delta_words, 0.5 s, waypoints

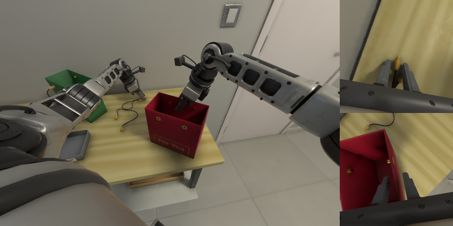R 41 315 372, -37 91 17, 42 0 91, 30. L -154 458 619, 40 91 12, 29 0 -96, 26. Base. Head 33 44. Camera 474, 0 69 73, 100 0 0

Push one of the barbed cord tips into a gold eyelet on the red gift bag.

R right 0 L right 1 down 2 tipaway 0 B500500500 E500500
